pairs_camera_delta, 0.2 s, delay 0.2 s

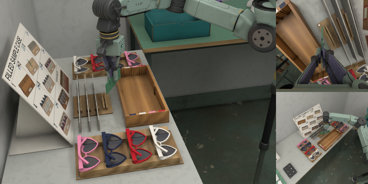R -86 -56 1214, 5 84 54, -94 -14 31, 2. Base. Camera 693, -3 -85 -52

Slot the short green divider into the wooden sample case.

position x=+23 y=-3 z=+4 rotation rx=+1.4 ry=+15.1 rz=+8.9 grip=-2 | base forward=+0 left=+0 turn_left=+0.0
